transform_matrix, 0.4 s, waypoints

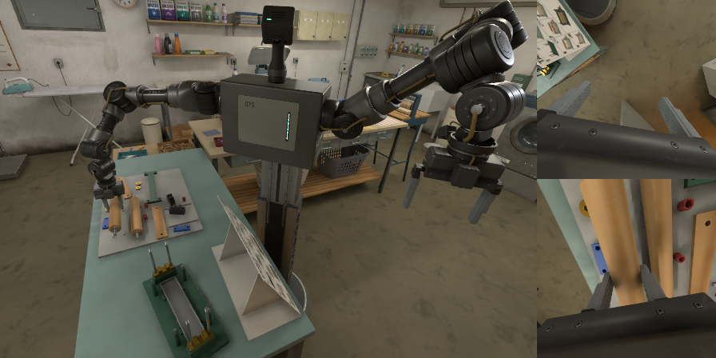R 299 -643 920, 0 0 -100, -73 69 0, 43. L 427 483 1358, 0 0 -100, 0 100 0, 110. Base. Camera 946 292 1668, -81 -28 -52, -35 94 5
right matrix: -0.687 -0.726 -0.003 0.299 -0.726 0.687 -0.003 -0.643 0.004 0.000 -1.000 0.920; gripper: 0.043
left matrix: -1.000 0.000 0.000 0.427 0.000 1.000 0.002 0.483 0.000 0.002 -1.000 1.358; gripper: 0.110
base: 0.000 0.000 0.000

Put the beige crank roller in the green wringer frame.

right matrix: -0.640 -0.768 -0.005 0.373 -0.768 0.640 0.003 -0.513 0.001 0.006 -1.000 1.012; gripper: 0.030
left matrix: -1.000 0.000 0.000 0.427 0.000 1.000 -0.001 0.485 0.000 -0.001 -1.000 1.357
